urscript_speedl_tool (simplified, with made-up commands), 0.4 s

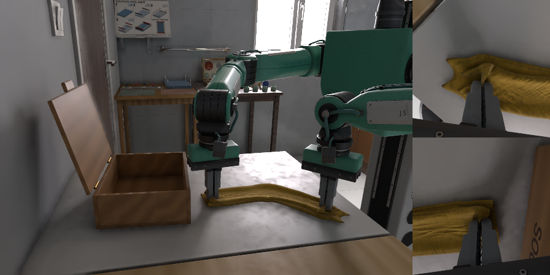R 17 341 639, 0 100 1, -96 0 -29, 3. L 269 340 598, 1 100 0, -78 1 62, 2. Base. Camera 361, 0 30 95, 100 -1 0

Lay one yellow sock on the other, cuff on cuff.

right: speedl(in_tool([0.000, 0.000, 0.000, 0.01, 0.00, 0.00]), a=5)
right: rq_move(255)
left: speedl(in_tool([0.000, -0.001, 0.000, 0.00, 0.00, 0.00]), a=5)
left: rq_move(255)
set_base([0.000, 0.000, 0.000])
